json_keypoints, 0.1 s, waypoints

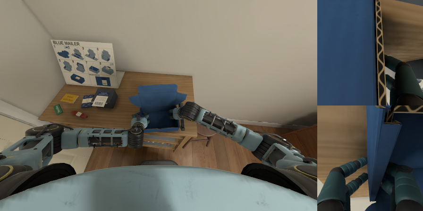R 426 -108 828, 40 13 -91, -9 99 9, 7, tips 18 -12 129, 19 11 128, -19 11 129, -19 -11 129. L 411 107 834, 77 4 -64, -6 100 0, 7, tips 19 12 129, 19 -11 128, -19 -11 129, -19 12 129. Base. Head 0 58. Camera 119 0 1426, 53 0 -85, 0 -100 0
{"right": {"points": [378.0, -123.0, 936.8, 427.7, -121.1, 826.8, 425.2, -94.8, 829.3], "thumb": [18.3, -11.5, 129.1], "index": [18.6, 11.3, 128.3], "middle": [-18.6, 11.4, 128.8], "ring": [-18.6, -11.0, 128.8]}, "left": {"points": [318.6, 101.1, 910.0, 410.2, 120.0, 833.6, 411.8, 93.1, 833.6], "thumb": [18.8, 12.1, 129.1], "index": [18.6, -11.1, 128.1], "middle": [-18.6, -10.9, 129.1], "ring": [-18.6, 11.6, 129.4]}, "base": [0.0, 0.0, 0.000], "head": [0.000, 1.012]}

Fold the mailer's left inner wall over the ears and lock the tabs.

{"right": {"points": [379.5, -123.2, 935.8, 429.6, -132.5, 824.4, 424.9, -83.8, 829.1], "thumb": [18.3, -20.5, 130.1], "index": [18.6, 25.1, 130.8], "middle": [-18.6, 21.9, 130.6], "ring": [-18.6, -21.3, 130.5]}, "left": {"points": [314.3, 101.6, 897.8, 409.3, 130.8, 826.7, 412.1, 85.0, 826.5], "thumb": [18.8, 21.7, 130.1], "index": [18.6, -21.3, 130.2], "middle": [-18.6, -21.3, 130.2], "ring": [-18.6, 22.5, 130.6]}, "base": [0.0, 0.2, 0.001], "head": [0.003, 1.011]}
